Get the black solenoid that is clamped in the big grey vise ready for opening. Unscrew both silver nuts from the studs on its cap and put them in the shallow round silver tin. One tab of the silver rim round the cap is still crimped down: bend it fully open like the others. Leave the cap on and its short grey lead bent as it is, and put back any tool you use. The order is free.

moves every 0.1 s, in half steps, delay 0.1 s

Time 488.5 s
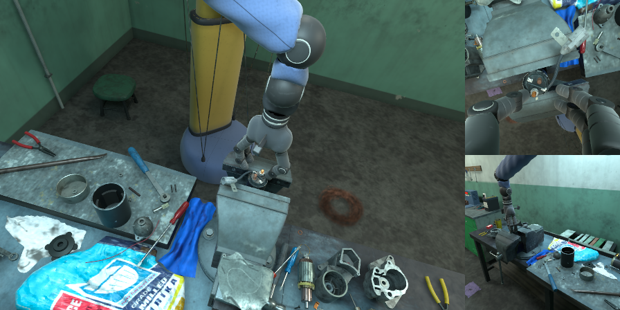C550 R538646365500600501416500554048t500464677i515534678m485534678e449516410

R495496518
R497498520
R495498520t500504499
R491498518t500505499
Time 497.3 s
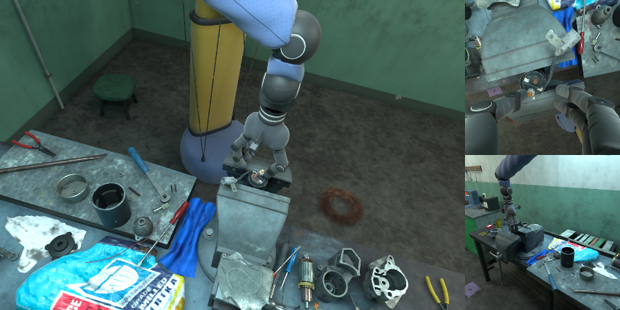C550 R537645367500600500416500554051t500461677i515534678m485534678e447514411

R493498520
R487498520t500505500
R481498515
R480498509t500505499
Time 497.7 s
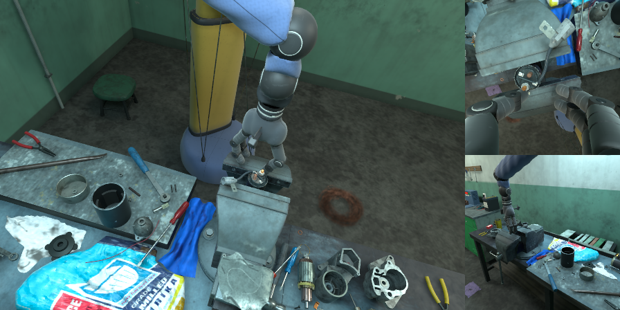C550 R535645370500600500416500554049t500462677i515534678m485534678e444515411

R488498512t500504499
R499498518
R524498507t500500499
R544496485t500498500
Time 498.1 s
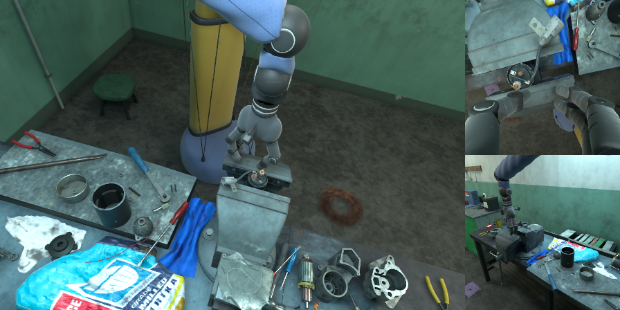C550 R533645373500600500416500554045t500467676i515534678m485534678e441515412

R533492465t500497501
R505490454t500498501
R487492472
R482496497
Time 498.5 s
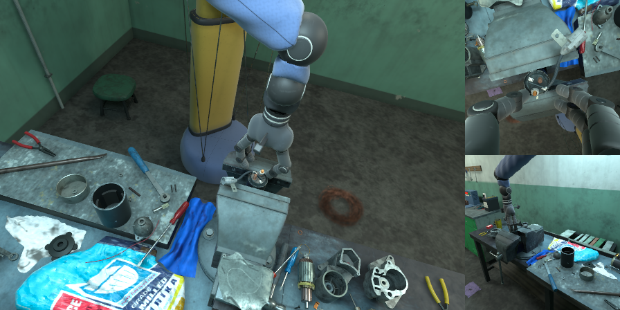C550 R538644364500600501416500554047t500464677i515534678m485534678e449515410

R490498514e494500502
R501500520
R505500524
R499500524t500503499
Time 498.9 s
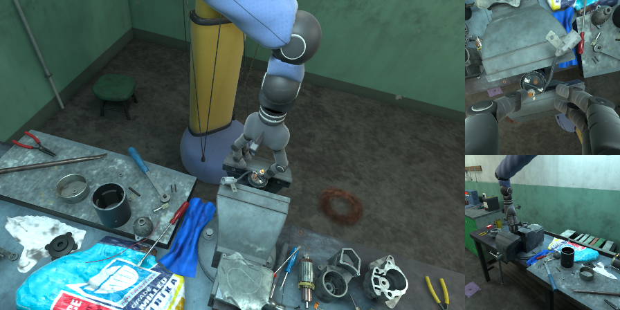C550 R537645366500600500416500554050t500462677i515534678m485534678e447515411

R491498522t500504499
R485498520
R482498513t500505499
R482496509
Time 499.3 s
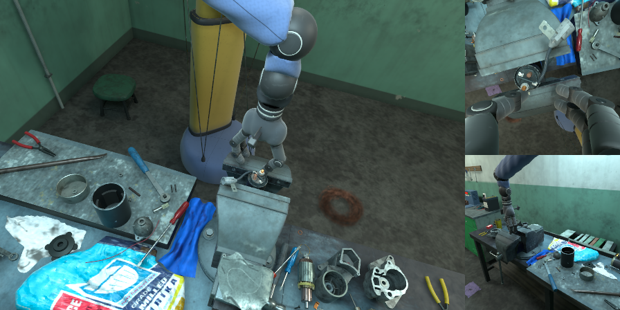C550 R535645370500600500416500554050t500462677i515534678m485534678e444515411

R488496512t500504499
R499498518
R524498507t500500501
R544496485t500498501
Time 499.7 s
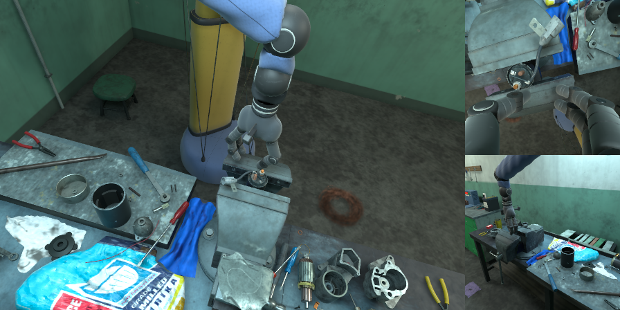C550 R533645373500600500416500554045t500467676i515534678m485534678e441515412

R533494465
R507492454e524500493
R487492472t500499500e502494500
R480494497e488500504
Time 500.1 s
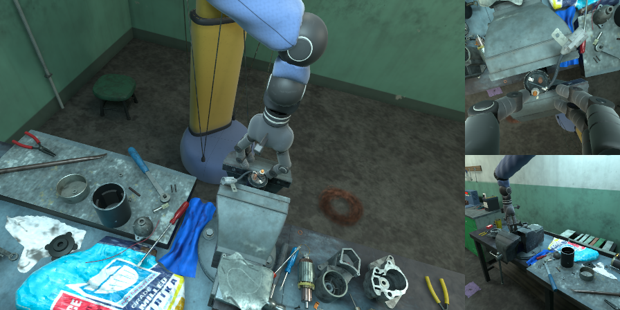C550 R538645364500600501416500554047t500465677i515534678m485534678e449515410

R487498516
R501500522
R505500524
R499500522
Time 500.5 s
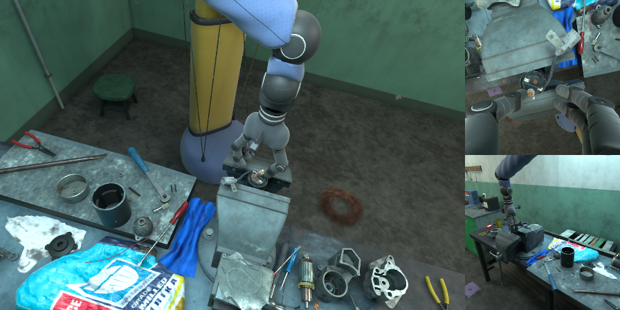C550 R537645367500600500416500554050t500461677i515534678m485534678e447515411

R491498520t500504499
R487498520
R484496513t500505499
R480496509t500505499
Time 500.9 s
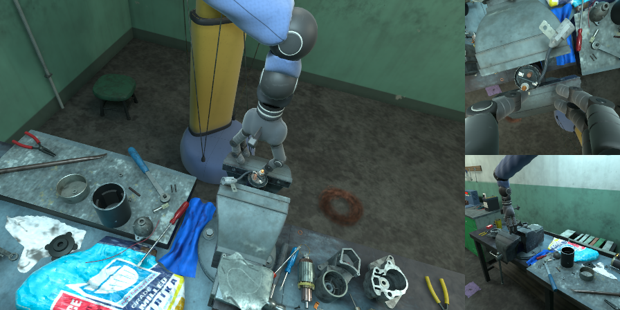C550 R535645370500600500416500554050t500462677i515534678m485534678e444515411

R488498512
R499498518t500503499
R524496507t500500501
R544496485t500498501
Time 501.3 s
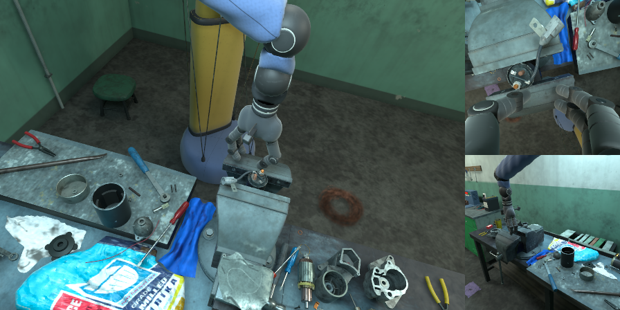C550 R533645373500600500416500554045t500467676i515534678m485534678e441515412

R535494465
R507492454e524498493
R493494468
R494494490
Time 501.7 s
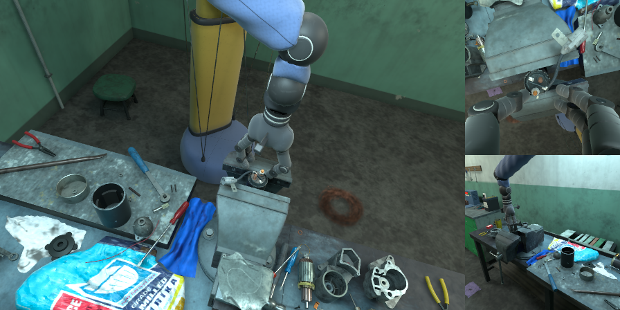C550 R539644364500600501416500554047t500465677i515534678m485534678e449515410

hold
hold
hold
R502498502
